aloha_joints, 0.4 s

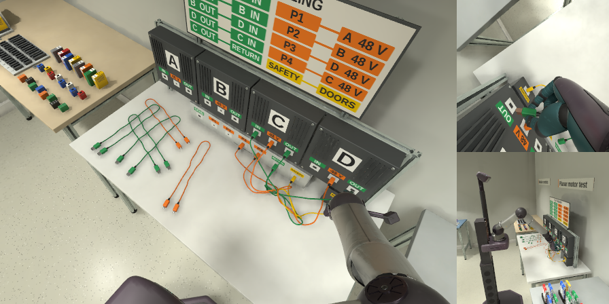R joints 42 56 37 94 105 -18 21, 673 -138 1007, 89 20 -40, -33 -31 -89, 1, tips 13 36 123, 16 58 125, 7 45 62, -10 43 56, -22 42 51. Torso joints 825. Base. Camera 160 -43 1760, 46 32 -83, 60 -80 3
[0.730, 0.984, 0.641, 1.632, 1.827, -0.314, 0.368, 0.01, 0.013, 0.036, 0.123, 0.016, 0.058, 0.125, 0.007, 0.045, 0.062, -0.010, 0.043, 0.056, -0.022, 0.042, 0.051, 0.825, 0.000, 0.000, 0.000]

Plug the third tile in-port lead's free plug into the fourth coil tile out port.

[1.145, 1.378, 1.114, 1.545, 2.043, -0.442, -0.465, 0.00, 0.018, 0.060, 0.114, 0.021, 0.034, 0.115, 0.006, 0.045, 0.062, -0.010, 0.042, 0.056, -0.021, 0.042, 0.051, 0.825, 0.000, 0.000, 0.000]
